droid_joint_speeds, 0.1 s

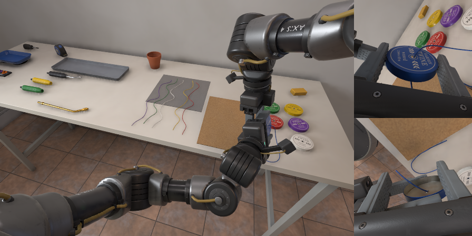R joints 118 -12 -139 65 -69 48 -91, 588 -91 111, -10 -23 -97, 93 -37 -1, 67. L joints 42 -5 -77 100 59 -55 118, 587 -127 112, 92 -37 -14, -28 -36 -89, 69. Torso joints 667. Camera 130 23 515, 70 21 -69, 28 -96 0

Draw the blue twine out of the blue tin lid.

[-0.07, 0.00, 0.00, 0.04, 0.02, -0.10, 0.06, 0.39, 0.00, 0.01, 0.01, 0.00, -0.02, 0.00, 0.02, 0.45, 0.000]
